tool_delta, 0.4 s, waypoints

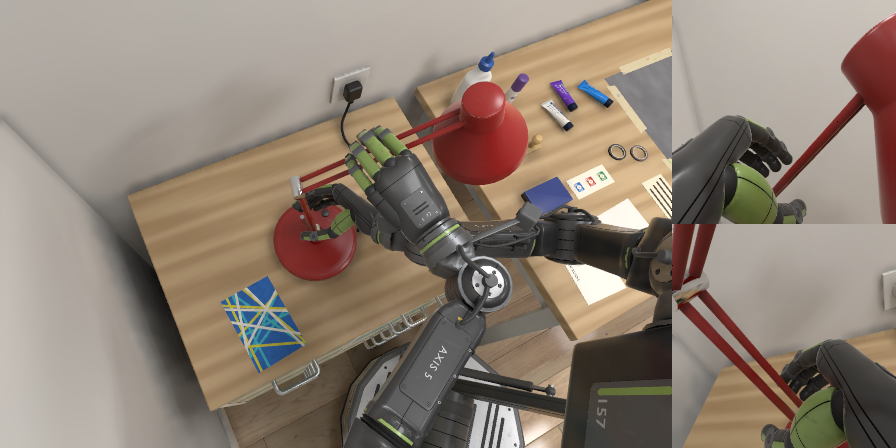R 25 763 293, -83 53 -19, -23 -1 97, 40, tips 15 19 124, 21 74 125, 4 74 126, -13 75 121, -28 76 110. L 122 551 317, -29 56 78, 57 75 -33, 38, tips 15 -20 125, 21 -73 126, 4 -73 125, -12 -73 122, -27 -76 109. Camera 1646, 10 93 35, 99 -11 0

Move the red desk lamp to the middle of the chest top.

R495501491499500502499t500500500i500501500m500500500r500500500l500500500 L484499504497500501501t500500500i499500500m500500500r500499500l500500500
